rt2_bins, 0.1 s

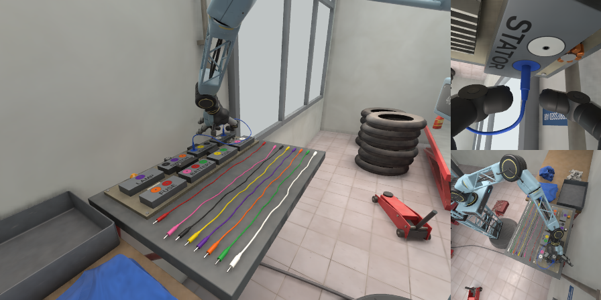R 841 -383 66, 9 -70 -71, 99 14 -1, 25, tips 0 -25 158, 30 123 158, 0 23 160, -30 125 156. Base. Camera 416 526 378, 39 -84 -39, -92 -40 -5

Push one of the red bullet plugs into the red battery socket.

0 128 129 137 128 128 128 216 128 128 129 128 128 128 128 128 128 128 128 128 128 128 128
